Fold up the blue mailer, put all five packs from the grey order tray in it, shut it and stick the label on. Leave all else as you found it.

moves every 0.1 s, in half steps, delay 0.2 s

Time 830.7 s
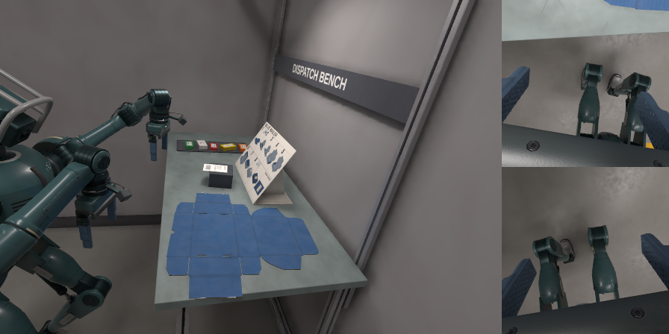C525 R416629402500600500494500400110e391608340 L428608498501600500495500400110e382588547

hold
R500498500 L500498500
R500490500e500490500 L500490500e500490500
R500480500e500480500 L500480500e500480500
R500472500e500472500 L500472500e500470500
R500464500e500464500 L500466500e500464500
R500456500e500458500 L500456500e502458499
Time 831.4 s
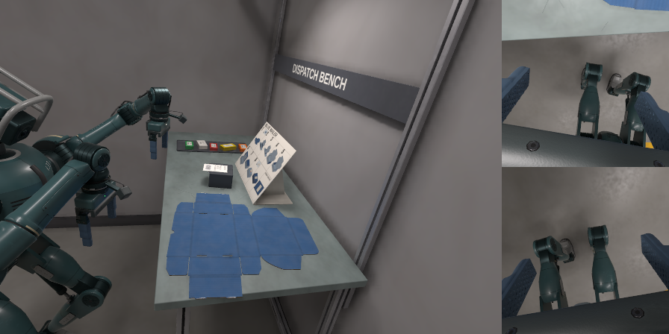C525 R416626402500600500494500400110e391604340 L428605498501600500495500400110e382584547

R500448500e500452503 L500448500e500454497
R500450500e500454503 L500450500e500456497
R500458500e500458500 L500458500e502458499
R500458500e500458500 L500458500e500458500
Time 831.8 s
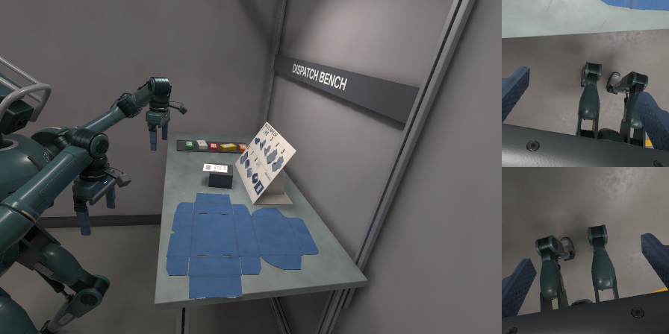C525 R416614402500600500494500400110e392594341 L428594498501600499495499400110e382575546

R500460500e500460500 L500460500e500458500
R500460500e500460500 L500460500e500460500
R500462500e500460500 L500462500e500460500
R500458500e500458500 L500458500e500460500
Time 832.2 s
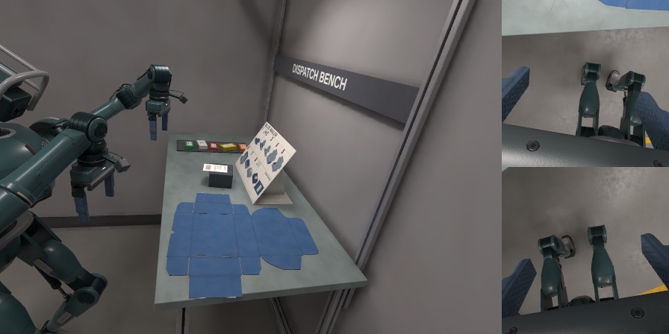C525 R416606402500600500494500400110e392585341 L428586498501600500495500400110e382566546

R500458500e500460500 L500458500e500460500
R500460500e500460500 L500462500e500460500
R500464500e500462500 L500464500e498460501
R500460500e500460500 L500460500e500460500
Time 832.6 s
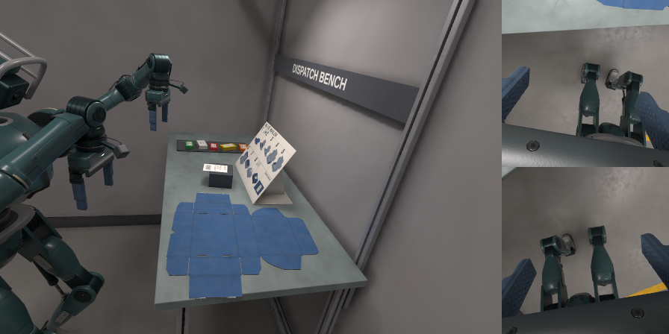C525 R416596402500600500494500400110e392576341 L428576498501600500495500400110e382557546

R500460500e500460500 L500458500e500460500
R500458500e500458500 L500458500e500460500
R500462500e500460500 L500462500e500460500
R500460500e500460500 L500462500e500460500
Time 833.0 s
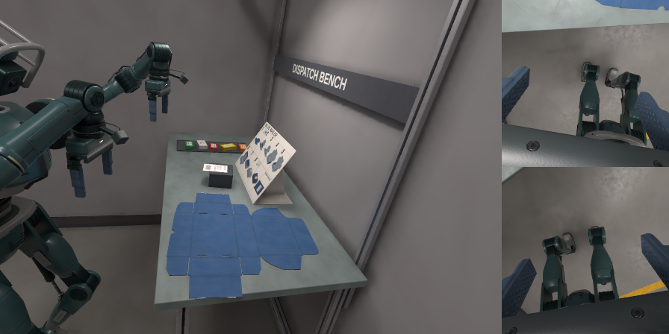C525 R416588402500600500494500400110e392568341 L428567498501600499495500400110e382548546

R500460500e500460500 L500460500e500460500
R500460500e500460500 L500460500e500460500
R500460500e500460500 L500460500e500460500
R500462500e500460500 L500460500e500460500
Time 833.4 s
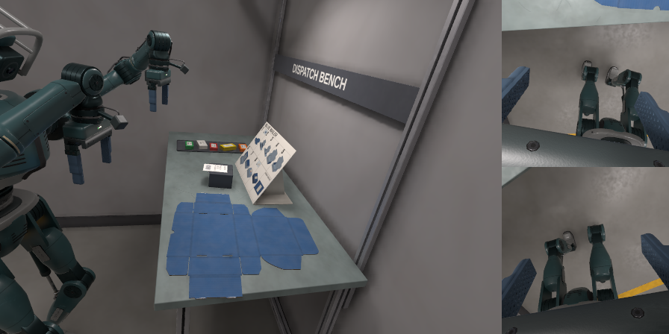C525 R416579402500600500494500400110e391559341 L428559498501600499495500400110e382539546

R500460500e500460500 L500460500e500460500
R500462500e500462500 L500462500e501462502
R500464500e500462500 L500464500e500462503
R500468500e500464497 L500468500e500462503
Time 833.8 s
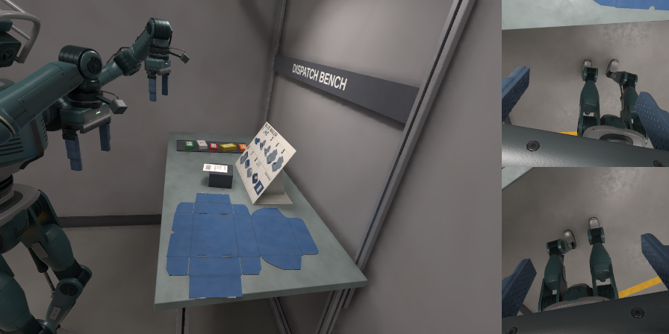C525 R416571402500600500494500400110e392550341 L428551498501600500495500400110e382531546

R500476500e500470497 L500476500e498468504
R500484500e499482498 L500486500e500482503
L500494500
hold
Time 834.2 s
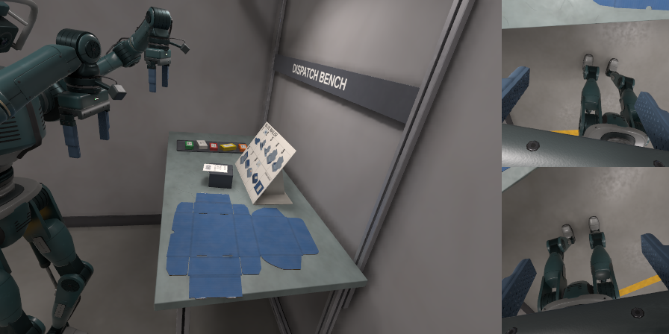C525 R416565402500600500494500400110e391544340 L428545498501600500495500400110e382524547

hold
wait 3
R500500503
R496502508504502502500
R494504515509504506500
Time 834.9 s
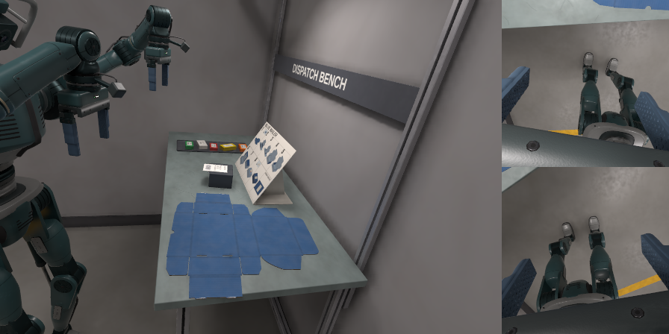C525 R416565402500600500494500400110e392544340 L428545498501600500495500400110e382524547

R491506522515508506500e498506494
R487506530519510508500e496504491
R483506538521512511500e497506492
R479504546525516516500e498508494
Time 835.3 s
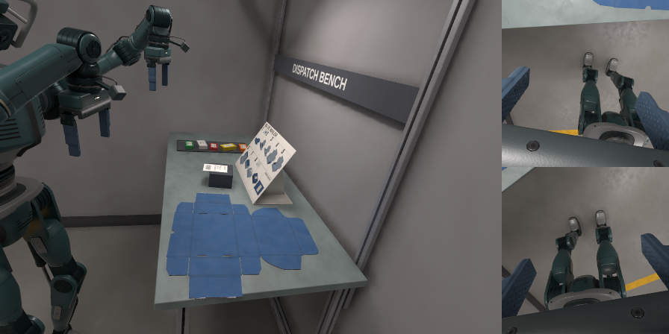C525 R414566407495599510489509401110e391545339 L428545498501600500495500400110e382524547

R476502551529518521500e498510494
R472496556531522524500e497510492
R469490561535526529500e496510491
R467482565538530537500e494512489
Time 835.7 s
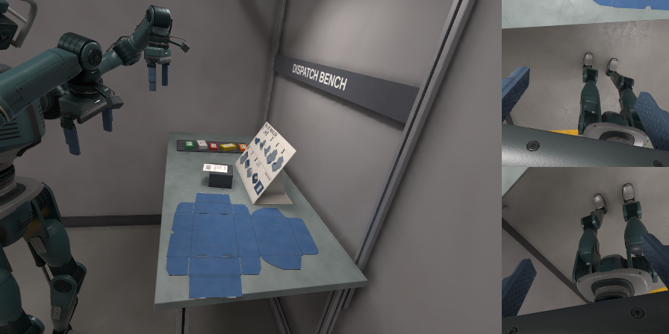C525 R410567416486595528476524406110e391547338 L428545498501600499495500400110e382524547

R468472567540534543500e495520486
R471460567539536548500e496522488
R474450565540538555500e494516489
R482440562540542565500e493520488
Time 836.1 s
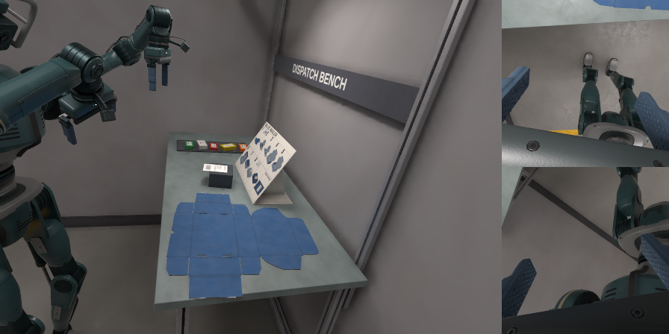C525 R402561432470573561442537427110e390550336 L428544498501600500495500400110e382524547

R495430556538544574500e493520488
R509422548538544579500e492520486
R526418538535544586500e491522484
R543420527536544593500e490520487
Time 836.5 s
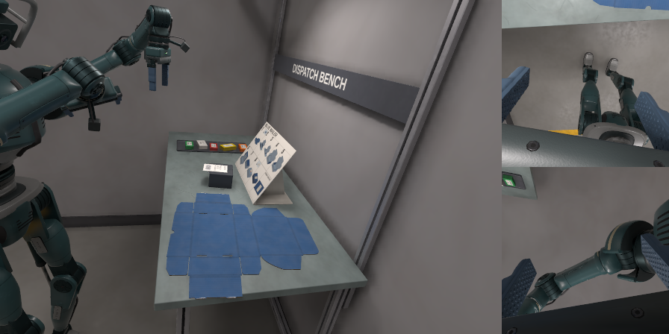C525 R400548444465540585412518455110e389554334 L428545498501600500495500400110e382524547

R561428514535544599500e489522486
R581440501534544605500e488524484
R596456487535542609500e486522485
R609480475535540612500e489526486
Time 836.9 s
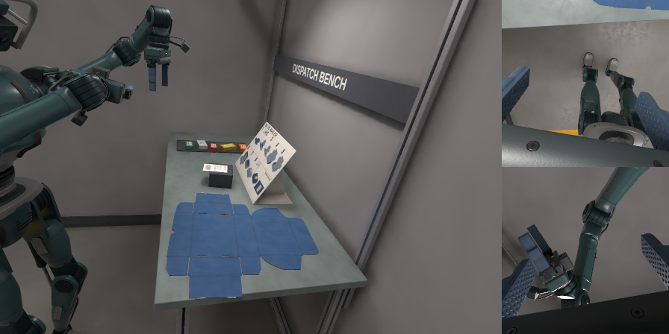C525 R413530448488491599414451485110e386558331 L428544498501600499495500400110e382524547

R619502465533540613500
R619530455534540615500
R613558447534540615500
R604584439533542613500
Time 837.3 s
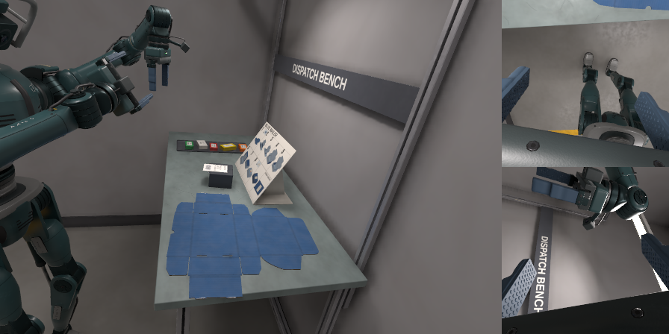C525 R438530441533475591476405483110e384562328 L428545498501600500495500400110e382524547

R589608432531544610500
R568626431531544607500
R546640428529546604500e485514486
R522648426525548599500e485508486
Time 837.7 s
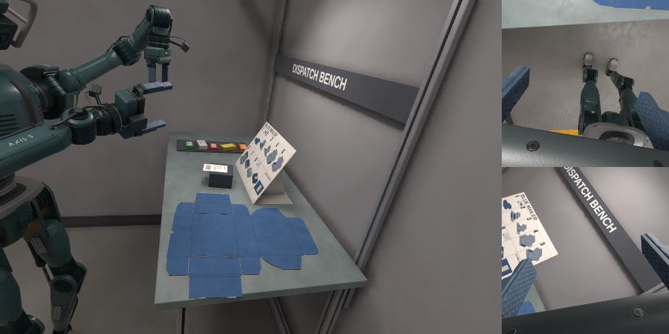C525 R457552427571500570544422456110e381567325 L428545498501600499495500400110e382524547

R497648427519550594500
R474646429515550589500
R455636434511550584500
R440628435506548578500
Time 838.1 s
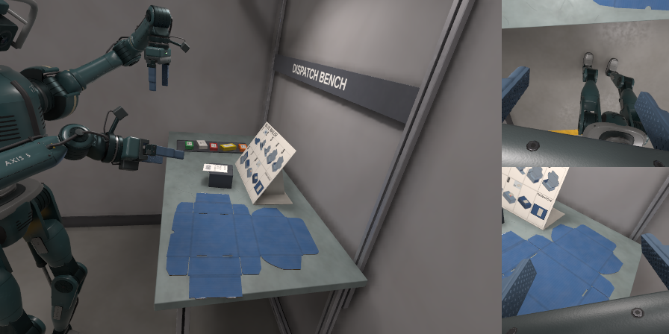C525 R458584412576545547561473426110e377570323 L428545498501600499495499400110e382525546

R428614439503546573500
R418598442498544567500
R414582447494540562500
R415568451491536554500
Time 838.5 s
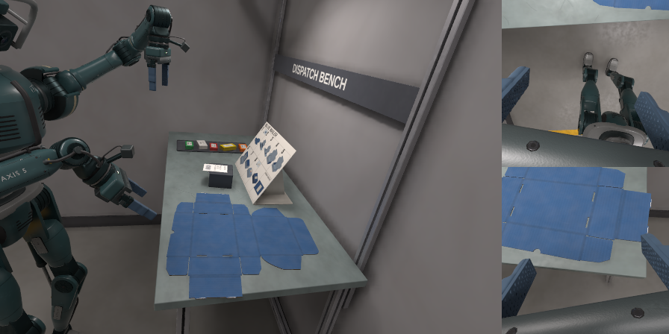C525 R443609399553581526537505407110e374572321 L428545498501600499495500400110e382525546

R416554456489532548500
R423540461488528544500
R431530465489524538500
R440522470489520531500
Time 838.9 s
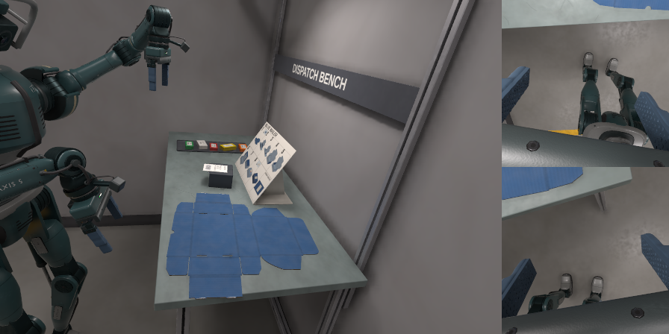C525 R425622389523597511511508401110e373573320 L428545498501600500495500400110e382525546

R451516475489516526500
R461510482490512520500
R472506486494508515500
R482504493496504508500
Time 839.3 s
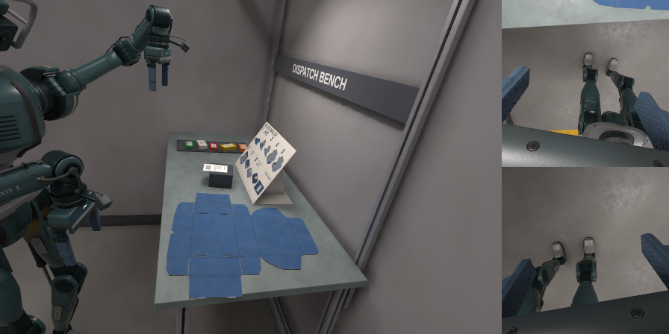C525 R414626384506600502498503400110e372573319 L428545498501600499495500400110e382525546

R492502496498502504500
hold
hold
L500504500
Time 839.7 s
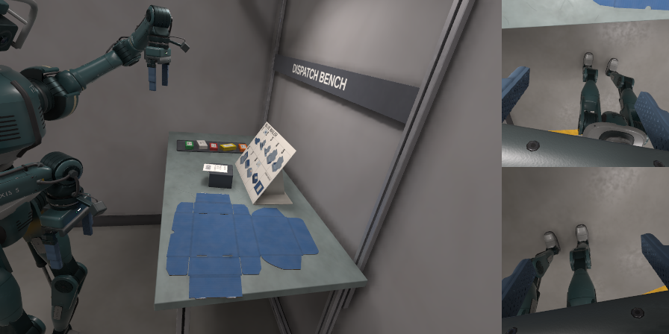C525 R411626383500600500495500400110e371574319 L428545498501600500495500400110e382525546

L499522496e495496506
L498548491e490498513
L498572487e486500515
L497590482e494514515
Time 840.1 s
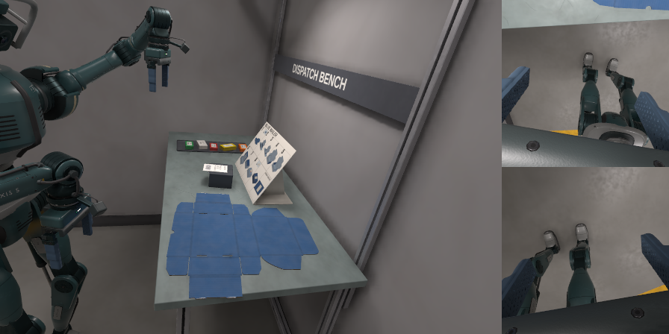C525 R411626383500600500495500400110e371573319 L428550497501600500495500400110e381524548

L497600480e504524512
L499604478e510532510
L497604480e515532506
Re498506501 L497604480e519540505
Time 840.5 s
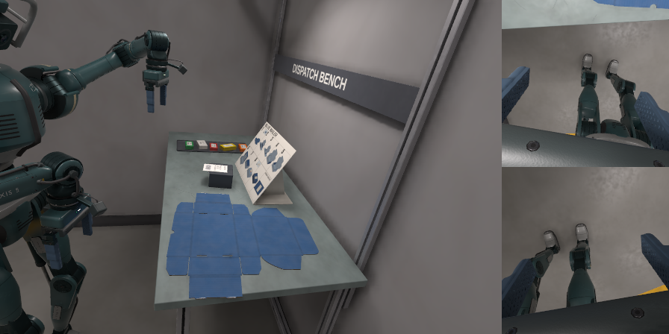C525 R411626383500600500495500400110e371573319 L428568493501600500495500400110e381529550

L497604480
L497604480500502500500
L497604480
L497604480
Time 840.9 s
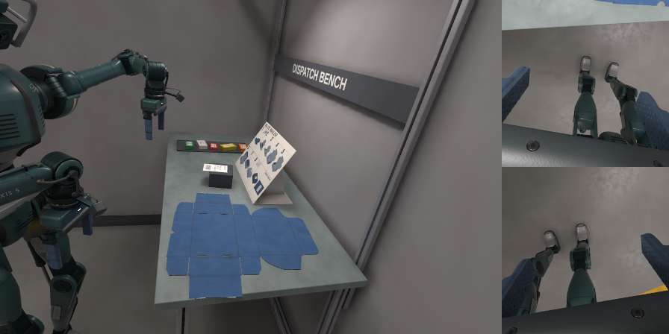C525 R411626383500600500495500400110e371574319 L427594488500600500495500400110e386537551

L497600480e525532486
L497596480e525530483
L498580484500500500500e522526483
L499558488
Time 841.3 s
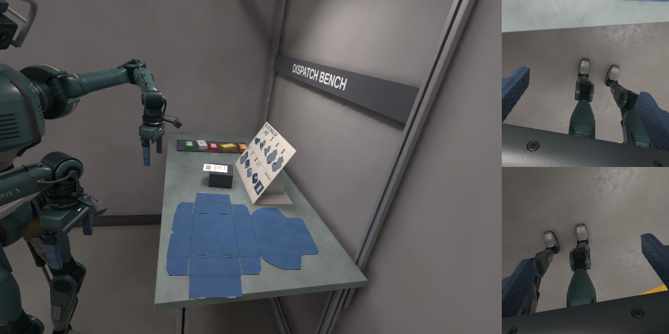C525 R411626383500600500495500400110e371574319 L427613484500600500495500400110e391545548

L500530493
L499510498
hold
hold
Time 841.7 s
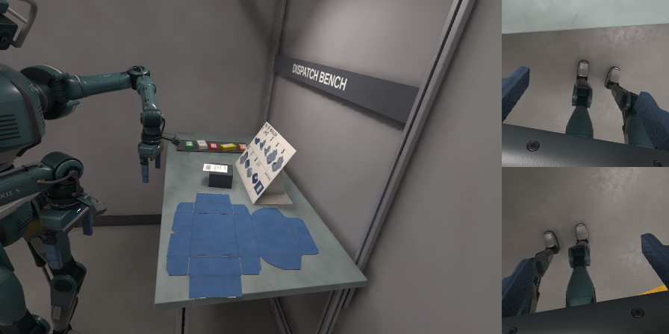C525 R411626383500600500495500400110e371574319 L426624482500600500495500400110e394548546

B501500501
B508499505
B521496512
B535494521
B547492528
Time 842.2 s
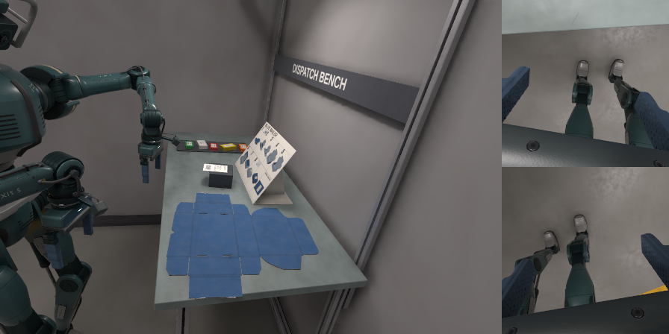C525 R413626383500600500496500400110e377574319 L427623483501600500496500400110e396548547

B555491533
B558491534
B556491534
B550492530
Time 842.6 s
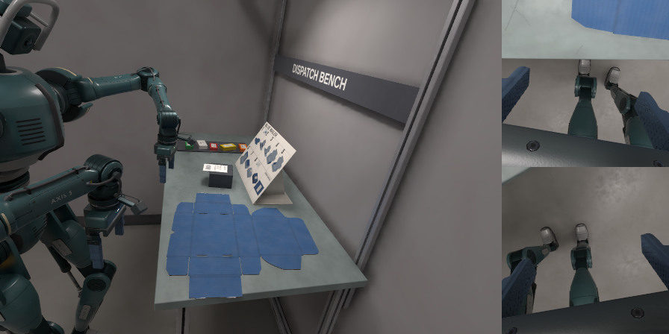C525 R439626387500600500504500400110e410574321 L445624488500600500504500400110e408548549

B541493524
B528496517
B512498508
hold
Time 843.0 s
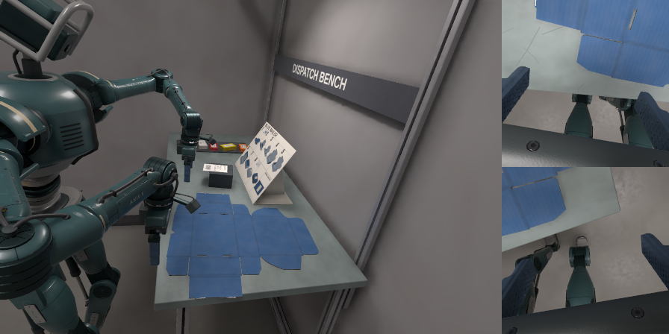C525 R464627393500600500513500401110e438574324 L461624494500600500513500401110e418548552

hold
hold
hold
hold
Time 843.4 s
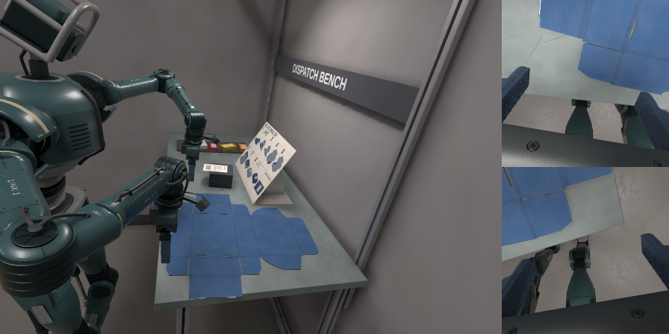C525 R465626394500600500513500401110e438574324 L461623494500600500513500401110e417548552

hold
R520502503500500497460 L514504505500500497460
R546506505500500497460 L533510510500500497460
R572512508501500494460 L553516517501500494460
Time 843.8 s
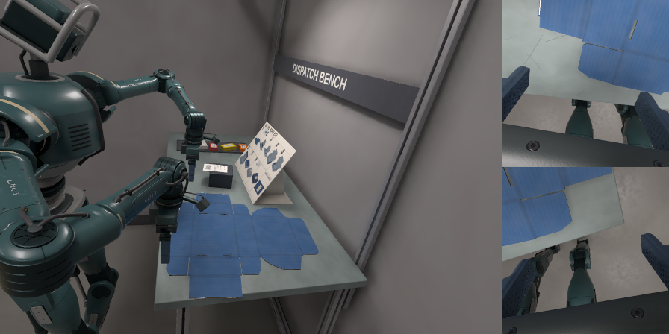C525 R466626394501600500513500401109e438574325 L462624495501600500513500401109e418548552

R587514509501500492460 L566518520501500492460
R598514511502500489460 L574520524500500490460
R602514513502500489500 L578522526502500489468e524510479
R601514511502500489500 L578522526502500489500
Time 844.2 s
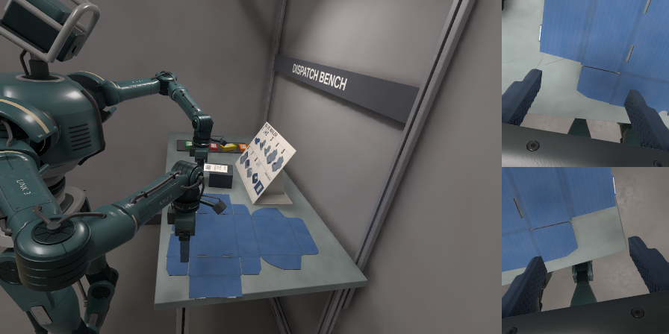C525 R484629396506600501513500401073e444576331 L476628499506600501513500401073e421551549

R596514510503500490500e529498541 L571518524503500490500
R579510508501500492500 L556514518501500492500
R555506506500500493500 L540510513
R530502503 L520506507500500497500
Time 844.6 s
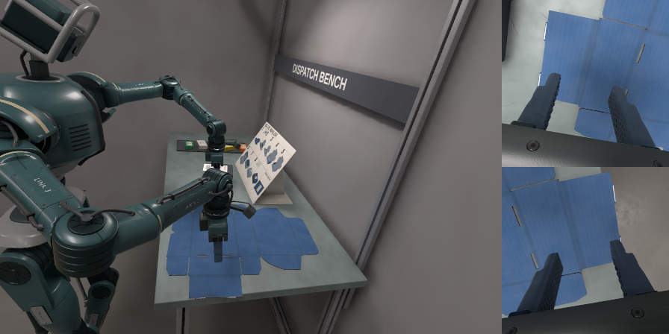C525 R504632398512599502513500401051e450576339 L491632504512599502513500401050e426554545

R511500502
L500500500
hold
hold
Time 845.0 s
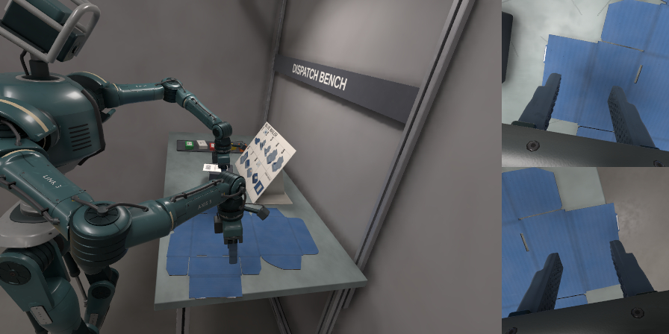C525 R508632398514599502513500401051e451576342 L494632505514599502513500401050e427555544

L500500500
R510508500 L509508506500500497500
R529522498500500497500 L526522515
R550538497501498494500 L547536525502500496500
R566548495500498493500 L561546531502500493500
